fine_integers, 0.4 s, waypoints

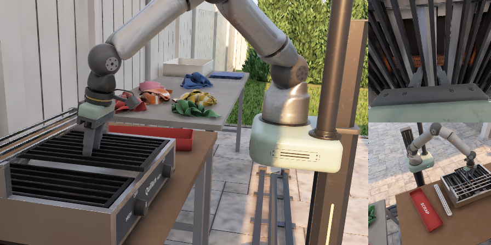R 519 419 127, 18 0 -98, 0 100 0, 36. Camera 111 1259 441, 20 -95 -26, -98 -21 3
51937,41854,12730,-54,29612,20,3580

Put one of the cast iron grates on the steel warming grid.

40761,42009,15700,-4705,29306,341,2572
